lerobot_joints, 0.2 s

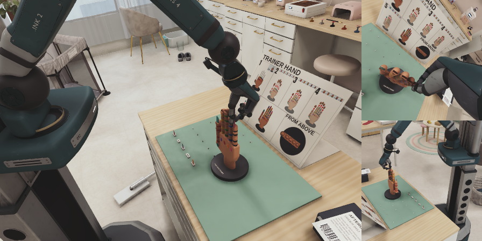R joints -7 35 104 22 -10, 584 77 241, -28 -15 -95, 91 27 -32, 0, tips 20 32 126, 19 42 116, 5 40 64. Torso joints 718. Base. Camera 465 -512 685, -7 81 -58, 99 0 -12
{"j1.pos": -7.5, "j2.pos": 35.3, "j3.pos": 103.7, "j4.pos": 22.2, "j5.pos": -10.4, "grip.pos": 0, "thumb_x.pos": 19.6, "thumb_y.pos": 31.8, "thumb_z.pos": 125.7, "index_x.pos": 19.1, "index_y.pos": 42.2, "index_z.pos": 116.2, "middle_x.pos": 5.1, "middle_y.pos": 40.3, "middle_z.pos": 63.5, "t1.pos": 718.2, "forward.pos": 0.0, "left.pos": 0.0, "turn_left.pos": 0.0}

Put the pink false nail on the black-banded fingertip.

{"j1.pos": -7.4, "j2.pos": 35.8, "j3.pos": 103.7, "j4.pos": 21.4, "j5.pos": -10.5, "grip.pos": 0, "thumb_x.pos": 19.9, "thumb_y.pos": 38.1, "thumb_z.pos": 124.2, "index_x.pos": 19.7, "index_y.pos": 39.1, "index_z.pos": 114.4, "middle_x.pos": 5.1, "middle_y.pos": 40.4, "middle_z.pos": 63.5, "t1.pos": 718.2, "forward.pos": 0.2, "left.pos": 0.0, "turn_left.pos": 0.0}
